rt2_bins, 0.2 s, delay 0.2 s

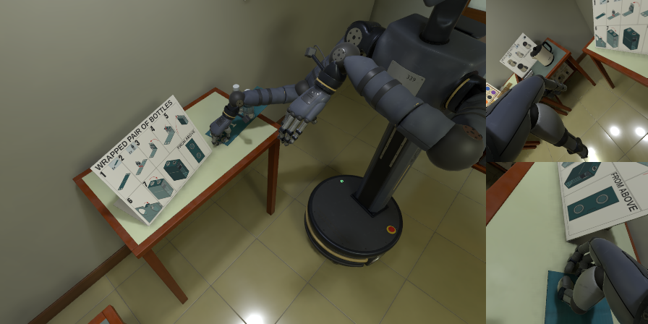R 586 -430 -4, 2 0 -100, 100 2 2, 1, tips 17 33 106, 19 55 108, 6 43 69, -10 40 62, -21 40 55. L 508 -23 382, 0 0 -100, -100 0 0, 96, tips 15 12 123, 21 -106 124, 4 -106 125, -13 -107 122, -28 -104 102. Base. Camera 928 425 981, -29 -56 -78, -86 51 -5

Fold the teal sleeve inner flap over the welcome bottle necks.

0 128 128 132 129 126 129 255 128 130 127 128 125 126 128 128 127 128 129 127 128 128 127 128 128 128 128 128 128 0 128 128 128 128 128 128 128 128 128 128 128 128 128 128 128 128 128 128
